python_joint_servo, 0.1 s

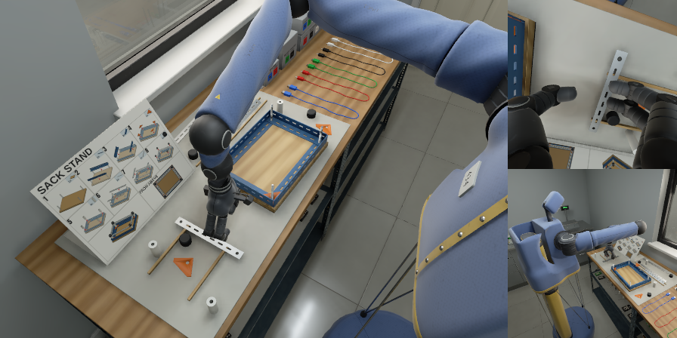R joints 94 24 -111 111 -71 -3 85, 654 -39 80, 0 -1 -100, -1 100 -1, 48, tips 0 -36 158, 15 34 160, -15 35 160. Torso joints 803. Base. Camera 369 443 987, 24 -59 -77, -94 -35 -2
arm.servo_j([1.645, 0.421, -1.937, 1.943, -1.243, -0.058, 1.492])
arm.gripper.move(0.048)
arm.move_thumb(0.000, -0.036, 0.158)
arm.move_index(0.015, 0.034, 0.160)
arm.move_middle(-0.015, 0.035, 0.160)
torso.move(0.803)
base.move(0.000, 0.000, 0.000)

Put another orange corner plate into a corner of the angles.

arm.servo_j([1.627, 0.319, -1.903, 1.817, -1.257, -0.030, 1.664])
arm.move_index(0.015, 0.035, 0.160)
torso.move(0.801)
